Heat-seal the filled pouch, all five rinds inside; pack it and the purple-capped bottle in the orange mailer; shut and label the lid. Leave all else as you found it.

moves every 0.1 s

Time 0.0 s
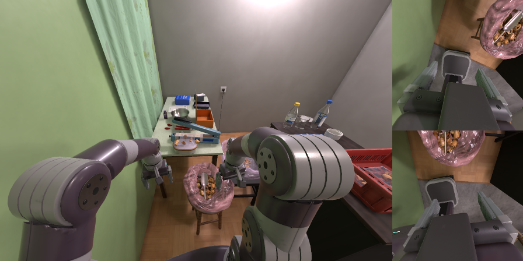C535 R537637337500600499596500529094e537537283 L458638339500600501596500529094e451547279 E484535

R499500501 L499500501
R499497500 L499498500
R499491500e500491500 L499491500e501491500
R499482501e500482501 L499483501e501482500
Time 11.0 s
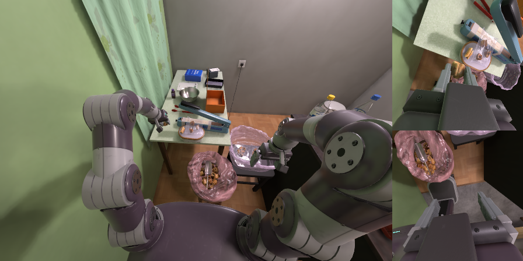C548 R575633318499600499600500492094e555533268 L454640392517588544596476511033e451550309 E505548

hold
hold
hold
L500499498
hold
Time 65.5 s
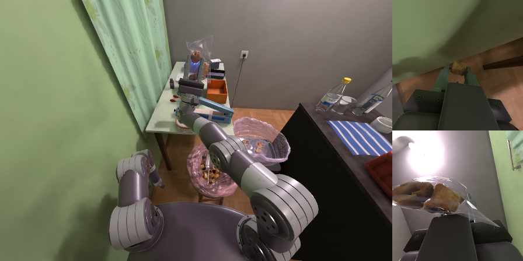C548 R500543380519409536402479497039e524582301 L407755351450580534556500583038e437641329 E505548

R502480499e500481501 L500479499e500481500
R501480499e500481500 L500480499e500481500
R501479498e500481500 L501480500e500481500
R501481498e500482500 L501481500e500482500
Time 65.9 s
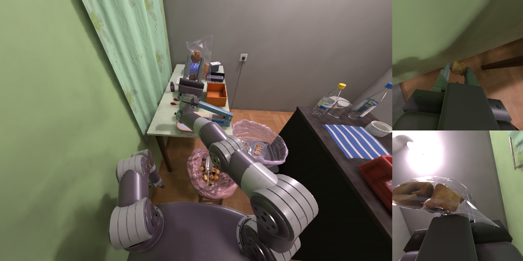C548 R500543380519409536402479497039e524582301 L407755351450580534556500583038e437641329 E505548

R501481498e500483500 L500481500e500482500
R501481499e500483501 L500480500e500482500
R501481499e500482501 L500480500e500482500
R502481499e500482501 L501480499e500482500
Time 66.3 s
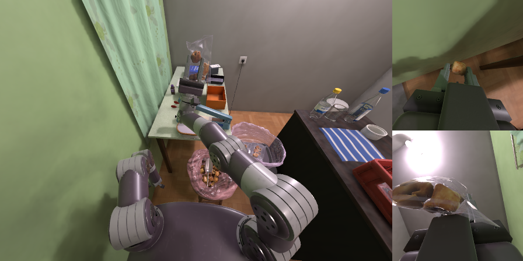C548 R500543380519409536402479497039e524582301 L407755351450580534556500583038e437641329 E505548

R502481498e500482500 L501481499e500483500
R501482498e500483500 L500483499e500484499
R501486498e499485501 L500486500e500488498
R501490499e499488502 L500490499e501490498
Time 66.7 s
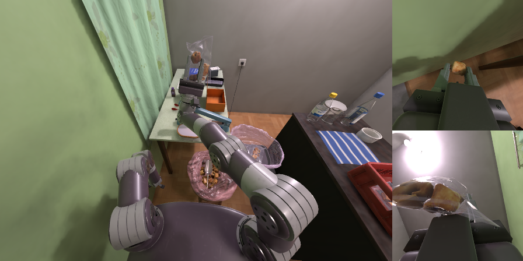C548 R500543379519409536402479497039e524582301 L407756351450580534556500583038e437642328 E505548

R501494499e499493502 L501493500e501494499
Re500497502
hold
L500498499
hold
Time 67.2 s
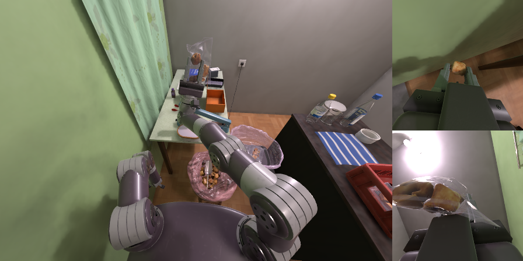C548 R500544380519409536402479497039e524581302 L407757351450580534556500583038e437642328 E505548

hold
R501510500 L510481504499508498500
R502523502 L520463509499515496500
R502530502 L525454512499518495500
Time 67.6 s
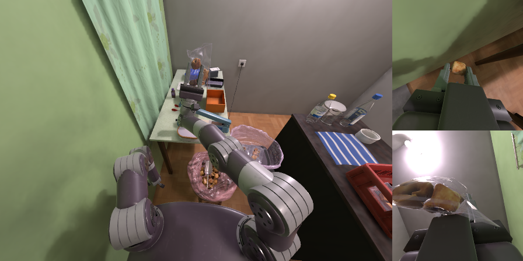C548 R500551380519409536402479497039e524584303 L412748353458582539567499575038e437634330 E505548

R502530502 L525454511498518495500
R501529502 L525453511498518494500
R501529503 L524453511499518494500
R501529503 L523454509499516494500
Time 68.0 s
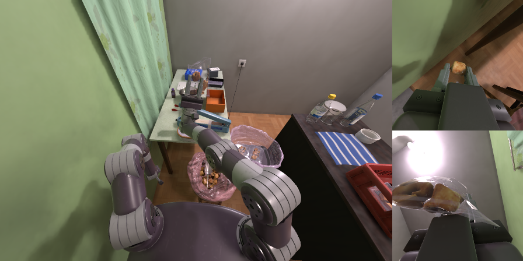C548 R500564382519409536402479497039e522591306 L422729358475585546583494556038e436613331 E505548

R501530502 L521453508499513494500
R502529502 L518450507500507494500
R502529502 L515448506500501494500
R502529502 L512446504501496493500
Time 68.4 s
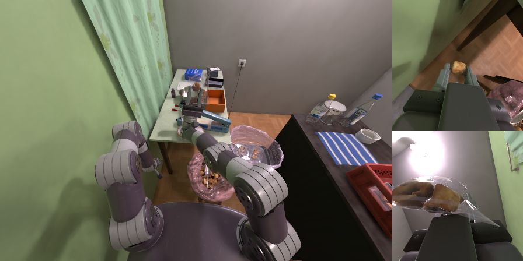C548 R500576383519409536402479497039e521599309 L429708360485587547586487550038e438592328 E505548

R501530503 L509445503501492493500
R501529503 L507444503501491493500
R501530503499500500500 L508444503500490493500
R502529502 L508444503500490493500
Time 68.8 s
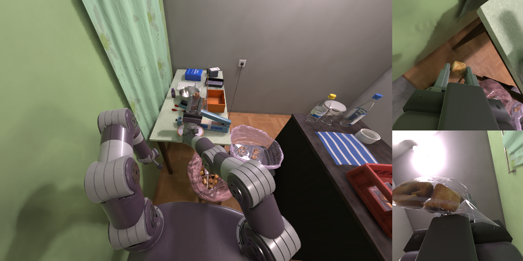C548 R500589385519409536402478498039e520608312 L432686362488588546577479560038e442570320 E505548

R501529502 L508445503501490493500e511454474
R501530502 L508445503501490493500
R501530502 L509445504501490493500
R501531503 L511445504501490493500
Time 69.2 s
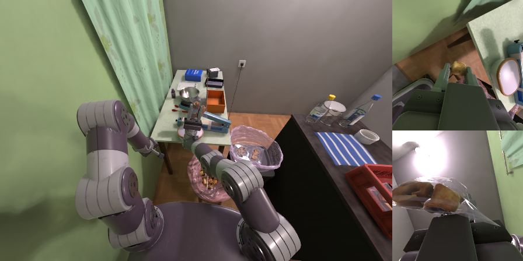C548 R501603386519409536402478498039e519620314 L435665363490588547565470570038e447554308 E505548

R501527503 L512444505502490493500
R501517501 L513445506502490493500
L515445507502490493500
L517446507503490492500
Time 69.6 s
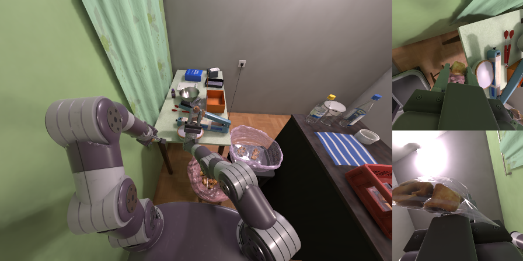C548 R501610387519409536402479498039e518627315 L440642366492587548551462577038e452542293 E505548

L517446507503490492500
L517445507503491492500
L517445508504491492500
Re499496502 L517445508504490491500e503496486
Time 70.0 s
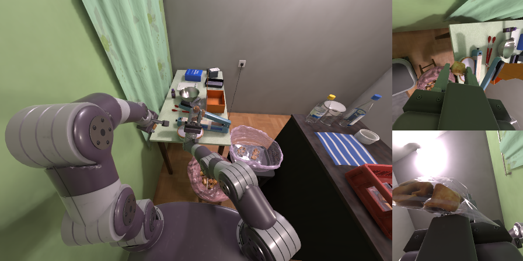C548 R500610387519409537402479498039e518627315 L446620369495585552535453581038e455536281 E505548

L517446508503490491500
L517447507503491492500
L518449507504492492500
L521454508503495492500
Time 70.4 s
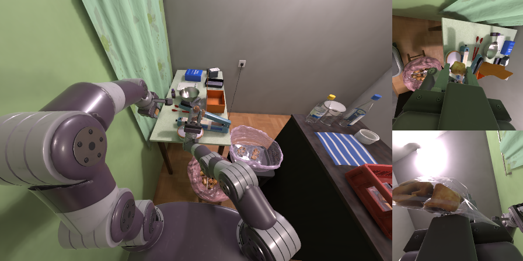C548 R500610387519409536402478498039e518626316 L453599373498583555519446582038e457534274 E505548

L525460510502499493500
L531469511502503494500
L535477512501506495500
L540485513501510497500
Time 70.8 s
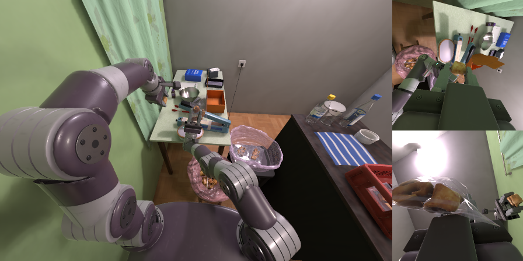C548 R500610387519409537402478498039e518626316 L466587378507582556518443580038e458533275 E505548

L543490514501514498500
L546494513501516498500
L546495513500516498500
L546495513500516498500
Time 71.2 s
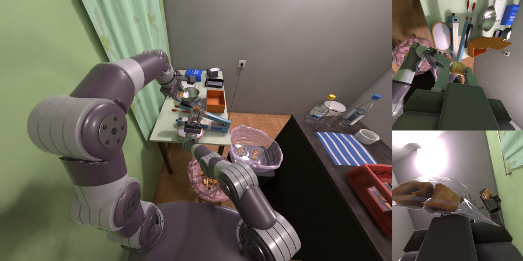C548 R500610387519409537402478498039e518626316 L484585384521582553534443575038e460535284 E505548

L547496514501516498500
L547496514501516498500
L543496512501515498500
L528497507500510498500
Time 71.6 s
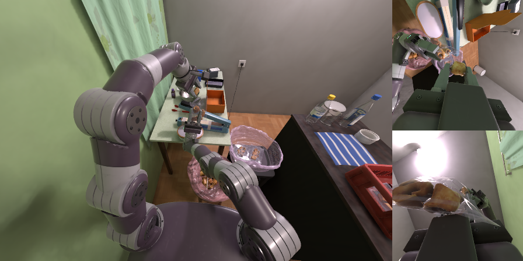C548 R500610387519409537402478498039e518626316 L502583389533581548547442566038e465539294 E505548

L511499502
hold
L500499498501501500500
L500499499
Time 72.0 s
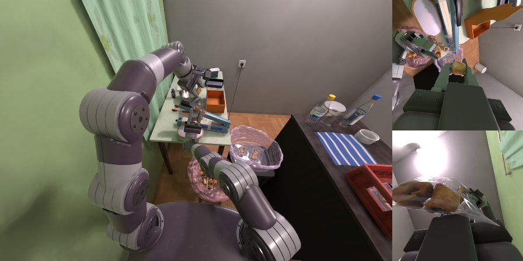C548 R500610387519409536402479498039e518626316 L503583390535581547548441565038e466539296 E505548

hold
L501501500
L501505501500505500500
L501510503500510500500
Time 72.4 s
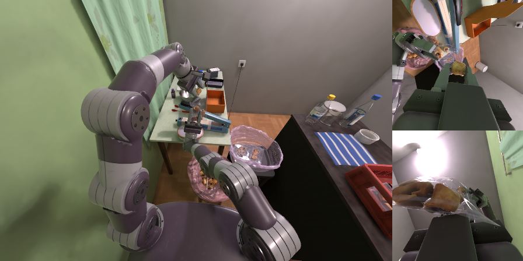C548 R500610387519409537402478498039e518626316 L503585390537581545551442563038e465540297 E505548

L501512504500513499500
L501511503500511499500
L501511501500508500500
L500511500501505500500
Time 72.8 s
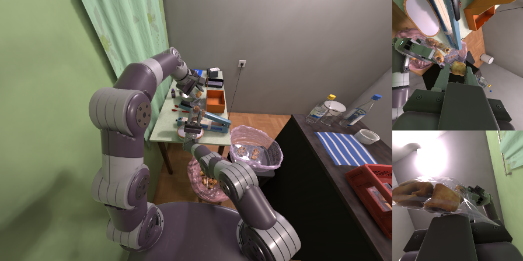C548 R500610387519409537402479498039e518626316 L504590392543581540560441555038e465542301 E505548

L500511499500503500500
L500510498500501500500
L499508496
L499506495
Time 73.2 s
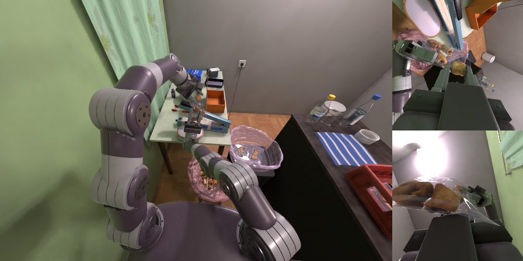C548 R500610387519409537402479498039e518626316 L503594391544581539561441554038e464542301 E505548

L499503496
hold
hold
hold
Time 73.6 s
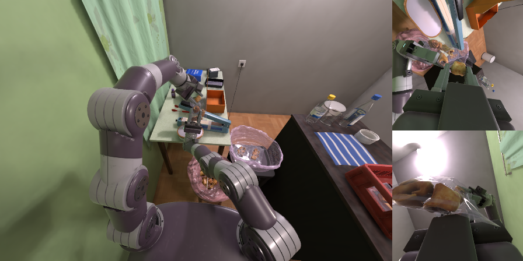C548 R500610387519409537402479498039e518626316 L503595391544581539560441554038e464542301 E505548

hold
L501499498
L502499498
L502499498
L501499498
hold
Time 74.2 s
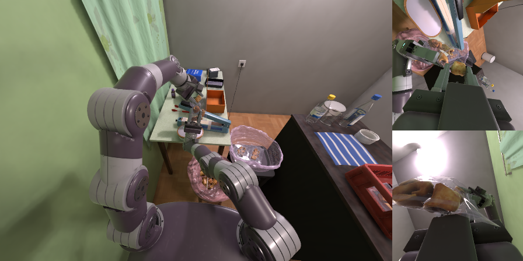C548 R500610387519409537402479498039e518626316 L503595390544581539560441554038e464542300 E505548

hold
L501502498
L501504498500500500508
L501503498
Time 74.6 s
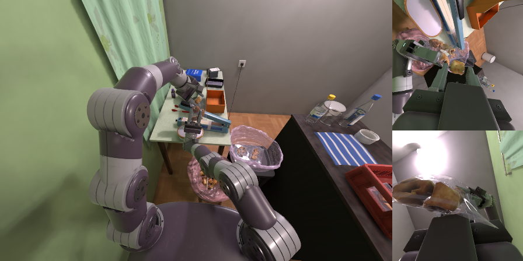C548 R500610387519409537402479498039e518626316 L503596390544581539560441554046e464542300 E505548

hold
hold
hold
hold
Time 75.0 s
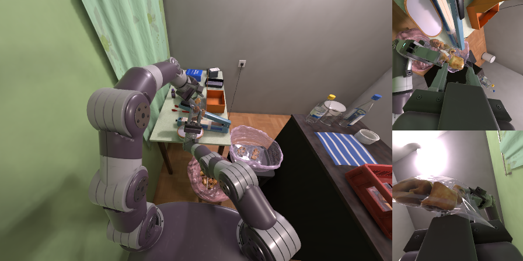C548 R500610387519409537402479498039e518626316 L503596390544581539560441554046e464542300 E505548

hold
hold
hold
L499494497
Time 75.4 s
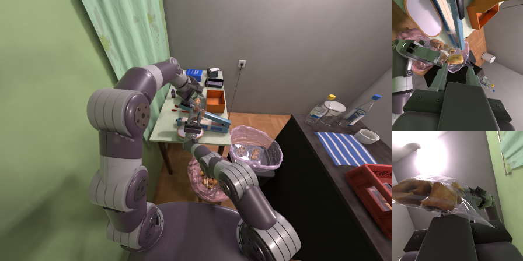C548 R500610387519409537402479498039e518626316 L503596390544581539560441554046e464542300 E505548

L497489496
L496486495
L496486495
L496486495
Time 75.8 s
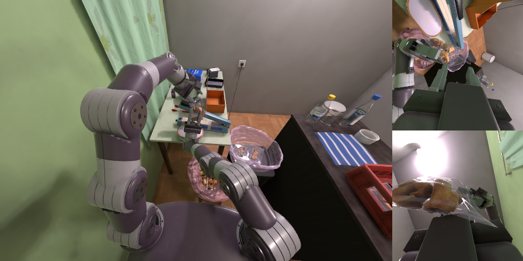C548 R500610387519409537402479498039e518626316 L501591389544581539560441554046e463541298 E505548

L497487495
L498492496
hold
hold
hold
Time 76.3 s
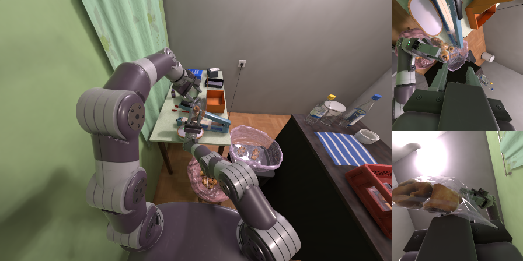C548 R500610387519409537402479498039e518626316 L500588388544581539560441554046e463540297 E505548

hold
L499500500501499500500
L496502503502497501500
L493504505504495502500
L490506508506493503500
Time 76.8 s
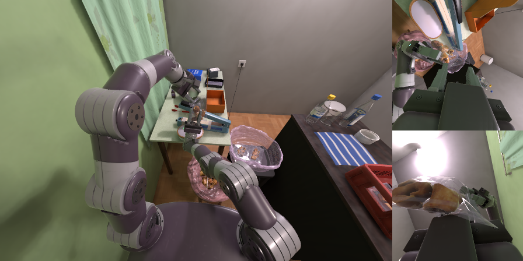C548 R500610387519409537402479498039e518626316 L498590389541580543559440554046e463540296 E505548

L487507509507491503500
L484508511509490503500
L481508511511489504500
L479508511513489504500
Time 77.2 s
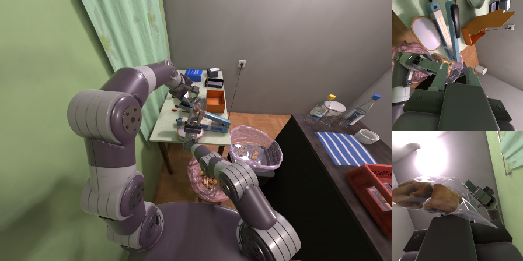C548 R500610387519409537402479498039e518626316 L492593394531576557554436555046e462539293 E505548

L478505510516489504500
L477503508518490504500
L478501506521492505500
L480498503523495507500
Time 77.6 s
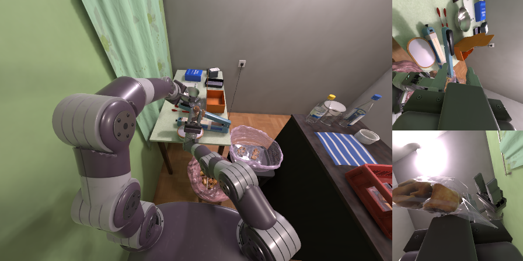C548 R500610387519409536402479498039e518626316 L482595398518560578551427545046e461538288 E505548

L483494501526501511500
L486488500530508520500
L491482501534517535500
L496478503536522551500
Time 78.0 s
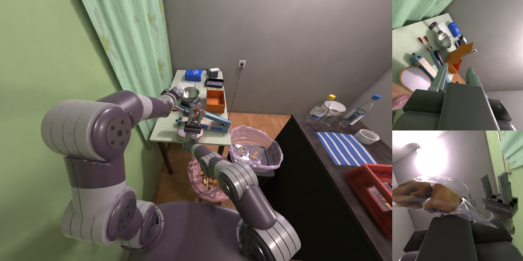C548 R500610387519409536402479498039e518626316 L477592399515533593569429514046e460538285 E505548

L501478505535523561500
L503482505532519563500
L504486504531516562500
L504489503531514561500
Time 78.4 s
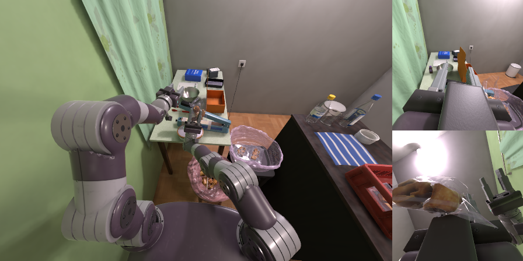C548 R500610387519409537402479498039e518626316 L477584401531503595592523469046e458541290 E505548

L505493501531513559500
L506495498532512558500
L506499495533512555500
L506502492535512553500
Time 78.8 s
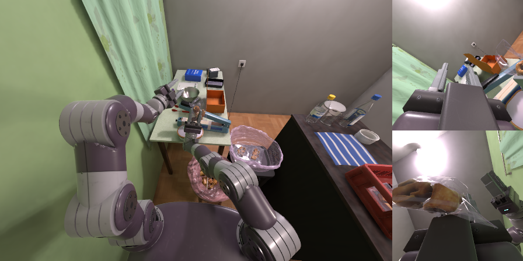C548 R500610387519409537402479498039e518626316 L480582401549495587535593486046e455544294 E505548

L506505490535511549500
L505507488534511545500
L505509486533511542500
L504511485532511538500
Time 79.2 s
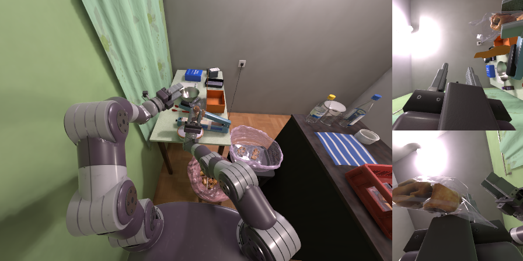C548 R500610387519409537402479498039e518626316 L481585396566494575471590533046e452548298 E505548

L503512484532512534500
L501512483530512530500
L500512484527511527500
L500511484525510523500
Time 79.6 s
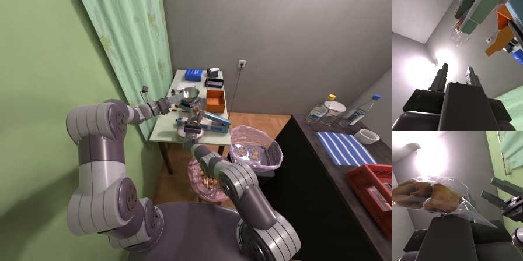C548 R501610387519409537402479498039e518626316 L482591390579498561447548570046e449551300 E505548

L500510485523509519500
L500509487519508516500
L500507489516507513500
L500506490513506510500
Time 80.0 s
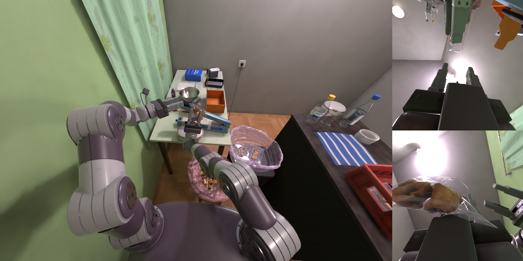C548 R501610387519409537402479498039e518626316 L481595385585502552448512585046e447553301 E505548

L500505492509505507500
L500502495506503504500
L500500497
L501499498
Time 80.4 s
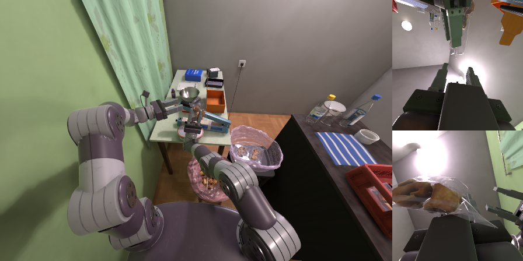C548 R501610387519409537402479498039e518626316 L481597383588503548452500588046e446554302 E505548

hold
hold
L502499499500500500519
L507501500
L513504502500500501538
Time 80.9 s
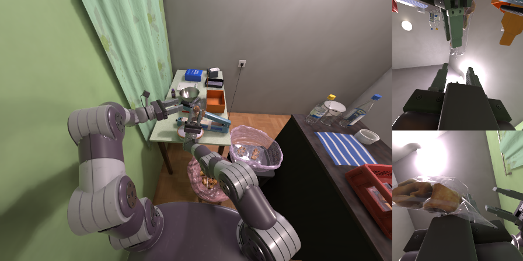C548 R501610387519409537402479498039e518626316 L482597383588503548452500588046e446554302 E505548

L516505503
L516505503500500500525
L516503504500500500500
L517502506
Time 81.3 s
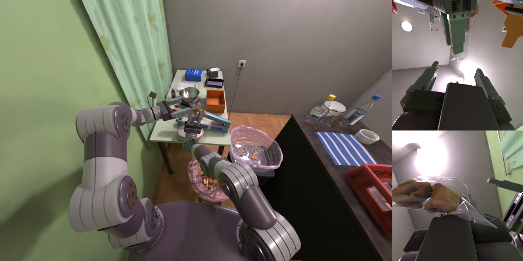C548 R501610387519409537402479498039e518626316 L488599385588504548452500588088e448555304 E505548

L518502507
L519502508
L519501508
L519500508
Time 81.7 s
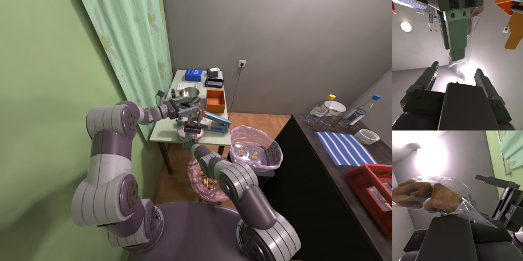C548 R500610387519409537402478498039e518626316 L496600389588504548452500588088e452556307 E505548

L518501508
L517500507
L511500504
L505499501
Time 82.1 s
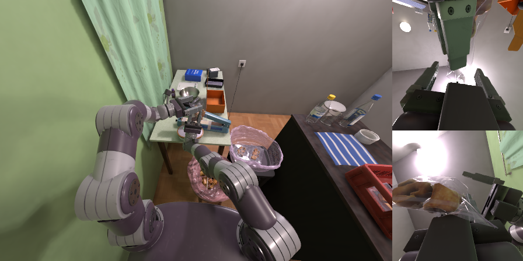C548 R500610387519409537402478498039e518626316 L502601392588504548452500588088e454558309 E505548

L501499499
L500499499500500500497
hold
L501499499500500500497
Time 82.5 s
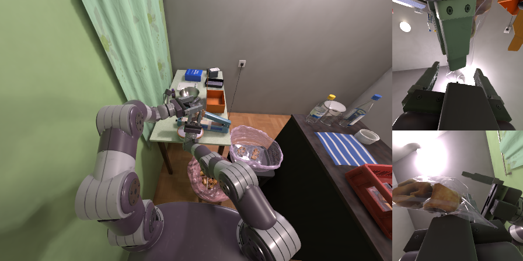C548 R500610387519409537402479498039e518626316 L502601392588504548452500588085e454558309 E505548

hold
L501499498500500500497
hold
L501499499501500500497
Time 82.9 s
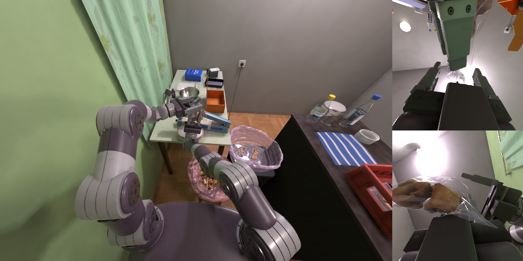C548 R500610387519409537402479498039e518626316 L502601392588504548452500588079e454558309 E505548

L501499499
L501499499500500500497
hold
L501499498500500501497
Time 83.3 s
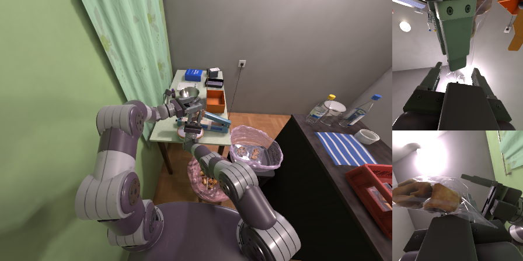C548 R500610387519409537402479498039e518626316 L502601392588503548452500588073e454558309 E505548

hold
L501498499500500500497
hold
L501499499500500500497
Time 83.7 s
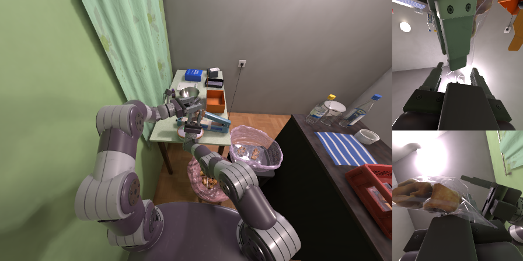C548 R500610387519409537402479498039e518626316 L502601392588504548452500588067e454558309 E505548

hold
L501499499500500500497
hold
L501499499500500500497
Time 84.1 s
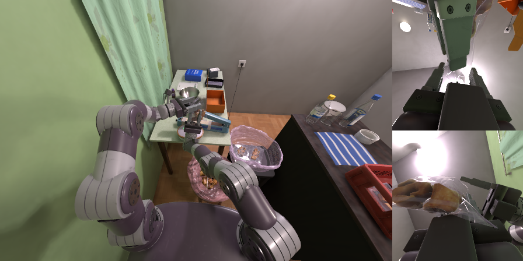C548 R500610387519409537402479498039e518626316 L502601392588504548452500588061e454558309 E505548

hold
L500499498500500500497
hold
L501499499501500500497
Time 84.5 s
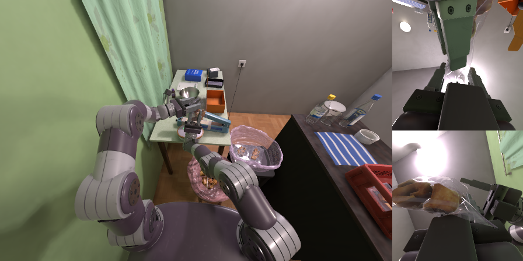C548 R500610387519409537402479498039e518626316 L502601392588504548452500588055e454558309 E505548

hold
L501499499500500500497
hold
L501499498500500500497
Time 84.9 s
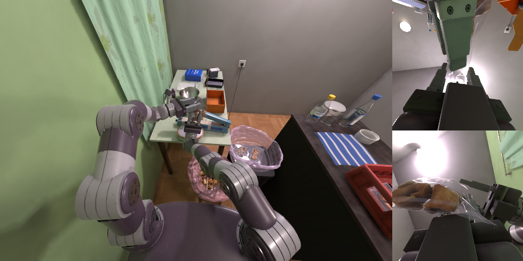C548 R500610387519409537402479498039e518626316 L502601392588504548452500588049e454558309 E505548

L501499499
L501499499500500500497
hold
L501499499500500501497
